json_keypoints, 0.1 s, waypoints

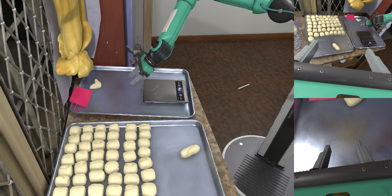R 499 -725 73, 48 -46 -74, -70 -72 -1, 57. L 533 -3 404, 30 -87 -39, -94 -34 3, 110. Camera 1201 -83 764, -60 -47 -65, -63 78 2
{"right": {"points": [440.4, -669.3, 162.4, 525.4, -697.0, 73.5, 471.7, -752.5, 73.0]}, "left": {"points": [496.5, 101.1, 451.2, 471.5, -25.2, 405.8, 593.7, 19.0, 401.7]}}

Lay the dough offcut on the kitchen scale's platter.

{"right": {"points": [472.4, -751.6, 157.5, 558.9, -778.8, 69.2, 503.1, -836.4, 68.7]}, "left": {"points": [496.0, 101.8, 450.2, 471.1, -24.5, 405.0, 593.3, 19.7, 401.0]}}
